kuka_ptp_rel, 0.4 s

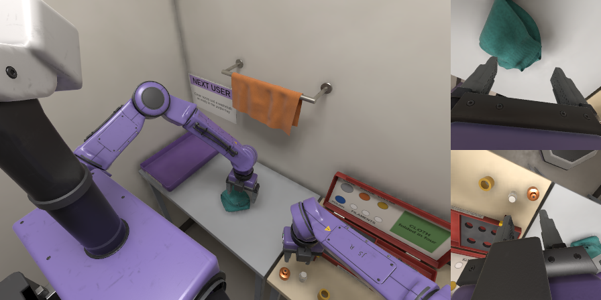R joints 123 68 44 137 63 84 12, 352 -236 952, 0 0 -100, -47 88 0, 46. L joints 116 1 38 90 -40 -56 -91, 483 41 889, 0 7 -100, 21 -98 -6, 91. Torso joints 804. Base. Camera 34 -278 1638, 56 48 -68, 60 -80 -7

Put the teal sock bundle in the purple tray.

R: PTP_REL {A1 0.07, A2 0.10, A3 -0.02, A4 -0.01, A5 0.03, A6 0.06, A7 -0.14}
L: PTP_REL {A1 2.95, A2 0.26, A3 -4.39, A4 1.65, A5 5.44, A6 4.40, A7 18.65}
L: GRIP(94.0)
